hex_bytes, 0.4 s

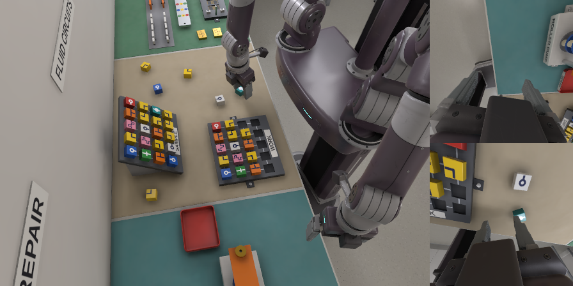R 81 791 729, 15 98 10, -59 1 81, 50. L 255 701 195, 0 100 2, -100 0 9, 94. Base. Camera 868, -2 84 54, 100 2 0

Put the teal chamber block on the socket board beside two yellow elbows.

6D59DF90079D73762F7817F78047FC800800800000800800800
